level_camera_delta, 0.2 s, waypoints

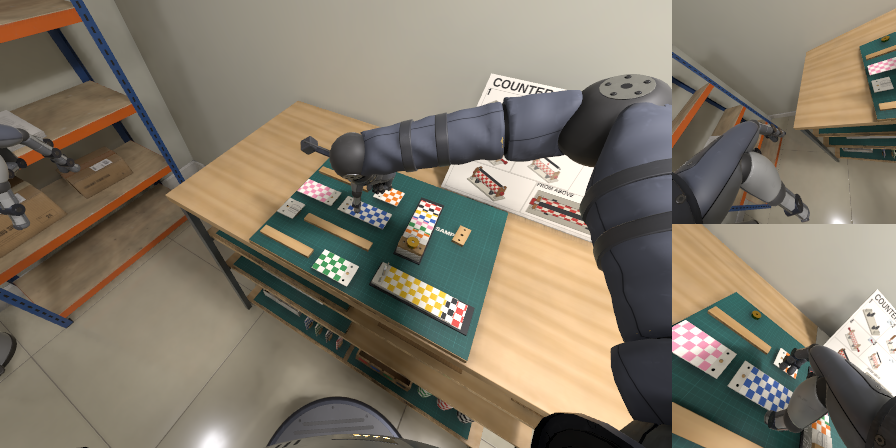R 71 470 462, 2 100 1, 52 -2 85, 64, tips 15 7 125, 24 86 126, 6 86 125, -10 40 66, -21 39 59. L -436 290 298, 0 100 0, 6 0 -100, 96, tips 15 12 123, 23 -106 124, 6 -106 125, -10 -40 67, -21 -39 60. Base. Head -3 51. Camera 560, 0 78 63, 100 0 0

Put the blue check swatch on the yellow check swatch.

R495519514501500500501t500500500i500500500m500499500r500500499l500501500 L500500500t500500500i499500500m500500500r500500500l500500500 B500500500
